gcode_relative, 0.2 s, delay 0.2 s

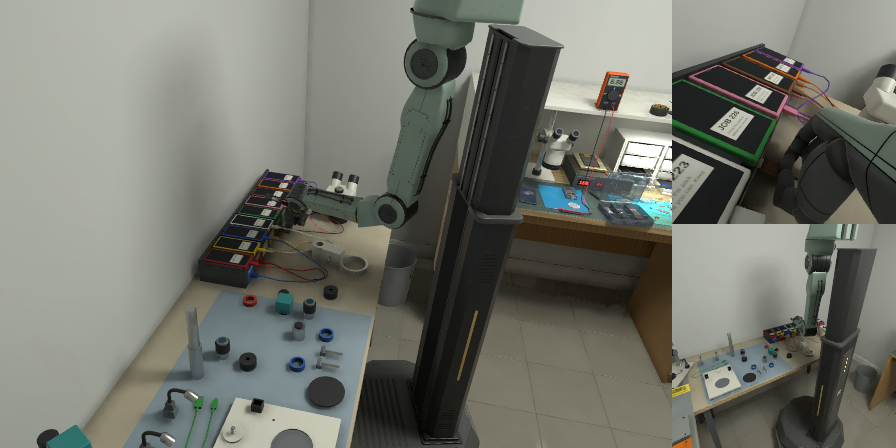R 410 -374 776, 25 -8 -97, -30 -95 0, 0, tips 21 47 128, 25 65 131, 8 54 76, -13 52 68. Base. Camera 405 1177 1745, -9 -85 -52, -100 7 6

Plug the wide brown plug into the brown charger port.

G91 G1 X0.6 Y-0.2 Z0.2 A0.1 B-0.1 C0.1 S0.0
